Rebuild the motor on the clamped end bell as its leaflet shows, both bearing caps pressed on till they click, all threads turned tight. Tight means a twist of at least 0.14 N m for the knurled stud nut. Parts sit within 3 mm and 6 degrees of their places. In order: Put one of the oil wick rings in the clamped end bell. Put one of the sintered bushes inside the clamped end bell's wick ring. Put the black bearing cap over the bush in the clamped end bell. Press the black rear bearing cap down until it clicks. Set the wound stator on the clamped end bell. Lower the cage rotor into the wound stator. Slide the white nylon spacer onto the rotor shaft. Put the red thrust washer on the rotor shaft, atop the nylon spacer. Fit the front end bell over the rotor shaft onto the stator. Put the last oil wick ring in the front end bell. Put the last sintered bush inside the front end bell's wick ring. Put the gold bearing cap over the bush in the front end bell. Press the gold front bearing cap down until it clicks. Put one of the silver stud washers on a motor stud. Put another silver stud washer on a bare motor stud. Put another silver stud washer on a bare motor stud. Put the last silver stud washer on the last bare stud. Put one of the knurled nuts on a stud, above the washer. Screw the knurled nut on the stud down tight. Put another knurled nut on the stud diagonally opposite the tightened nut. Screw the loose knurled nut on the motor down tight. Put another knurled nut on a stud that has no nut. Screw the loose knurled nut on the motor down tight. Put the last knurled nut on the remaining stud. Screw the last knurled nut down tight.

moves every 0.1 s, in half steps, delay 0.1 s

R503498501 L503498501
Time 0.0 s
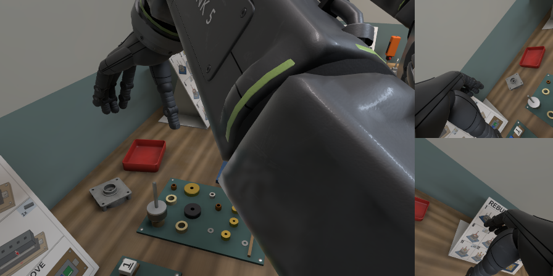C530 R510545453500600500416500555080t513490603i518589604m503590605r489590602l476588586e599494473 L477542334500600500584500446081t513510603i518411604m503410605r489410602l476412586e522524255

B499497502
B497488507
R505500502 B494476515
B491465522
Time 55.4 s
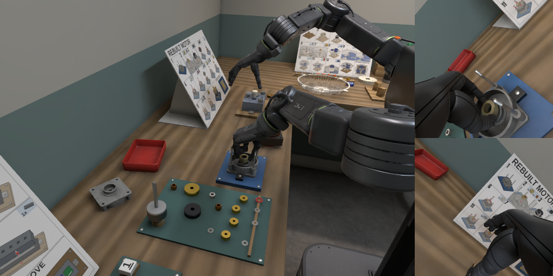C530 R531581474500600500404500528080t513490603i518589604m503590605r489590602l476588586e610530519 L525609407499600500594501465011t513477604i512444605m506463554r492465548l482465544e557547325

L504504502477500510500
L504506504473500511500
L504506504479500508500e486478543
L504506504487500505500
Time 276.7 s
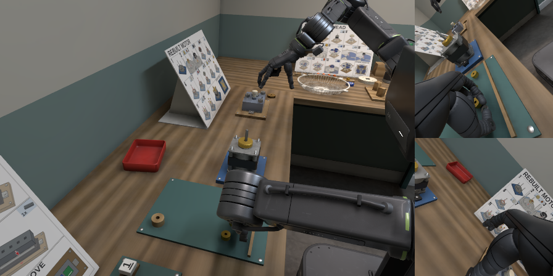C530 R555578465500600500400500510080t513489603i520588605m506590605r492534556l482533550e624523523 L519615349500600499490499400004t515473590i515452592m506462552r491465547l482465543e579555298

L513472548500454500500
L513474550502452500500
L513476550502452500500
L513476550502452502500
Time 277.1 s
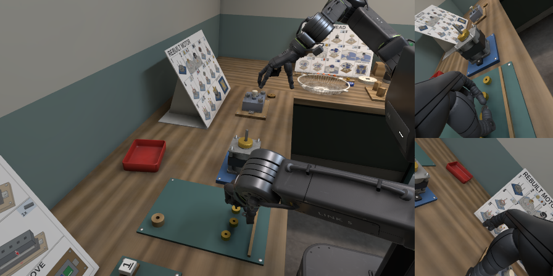C530 R555578465500600500400500510080t513489603i520588605m506590605r492534556l482533550e624523523 L520610356500600499517499401004t515473590i515452592m506462552r491465547l482465543e583554295

L515478550502452500500i501507496r500499500
L515478550502452500500
L515478552502452500500
L515478552500454500500
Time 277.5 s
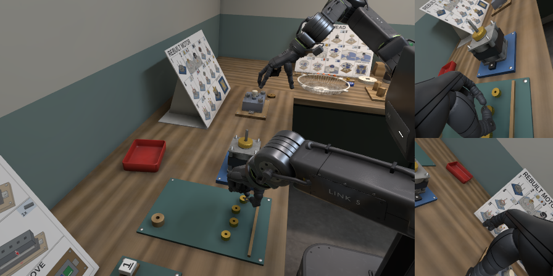C530 R555578465500600500400500510080t513489603i520588605m506590605r492534556l482533550e624523523 L522607364500600499543499410004t515473590i515452592m506462552r491464547l482465543e585554294

L515478552500454500500
L513476552500452500500
L513476550502452502500e476476520
L515478550502452502500e471468525
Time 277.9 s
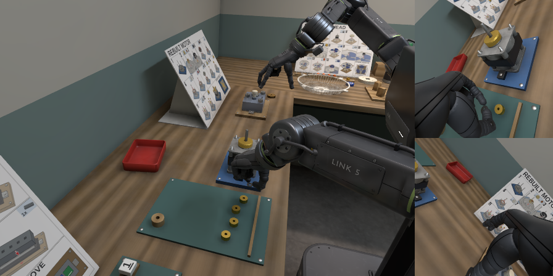C530 R555578465500600500400500510080t513489603i520588605m506590605r492534556l482533550e624523523 L524604373501600499566499425004t515474590i515452592m506462552r491464547l482465543e584552295

L515478550502452502500e467466529
L515478552502452500500
L513478552502452500500
L513478552502452500500
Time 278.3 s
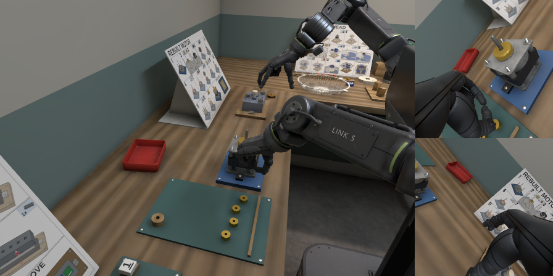C530 R555578465500600500400500510080t513489603i520588605m506590605r492534556l482533550e624523523 L526600381500600500583499445004t515474590i515452592m506462552r491464547l482465543e579547299

L513478552500452502500
L515480552500452502500
L515482550500452502500
L513484550502452500500e451460577
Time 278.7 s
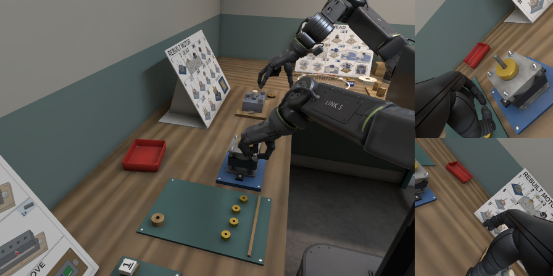C530 R555578465500600500400500510080t513489603i520588605m506590605r492534556l482533550e624523523 L528597389500600499595500470004t515474590i515452592m506462552r491464547l482465543e571541308

L513488546502454500500e459452578
L510494537500462500500e468454571
L509500527500474500500e480460558
L506504517500484500500e488472539
